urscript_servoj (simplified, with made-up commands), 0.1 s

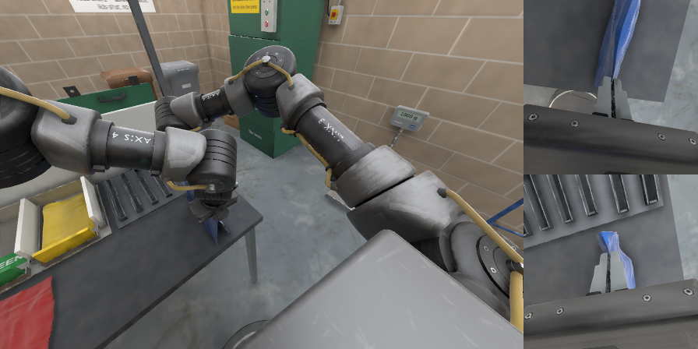R joints 109 4 -118 82 -59 3 -19, 646 -58 116, 34 4 -94, 13 -99 0, 2. L joints 115 -19 -110 99 -70 3 34, 455 -82 115, 34 5 -94, 13 -99 0, 2. Torso joints 720. Base. Head -32 43. Camera 121 -44 565, 62 -38 -68, -52 -85 0
right: servoj([1.9008, 0.0772, -2.0641, 1.4228, -1.0360, 0.0611, -0.3301])
right: rq_move(250)
left: servoj([2.0128, -0.3256, -1.9214, 1.7355, -1.2243, 0.0502, 0.5989])
left: rq_move(250)
set_torso([0.720])
set_base([0.000, 0.000, 0.0000])
set_head([-0.5512, 0.7492])

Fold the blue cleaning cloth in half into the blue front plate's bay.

right: servoj([1.9369, 0.0797, -2.0482, 1.4203, -1.0596, 0.0969, -0.3348])
right: rq_move(244)
left: servoj([2.0608, -0.3129, -1.8950, 1.7377, -1.2294, 0.0981, 0.5882])
left: rq_move(255)
set_base([0.000, 0.000, -0.0003])
set_head([-0.5494, 0.7491])
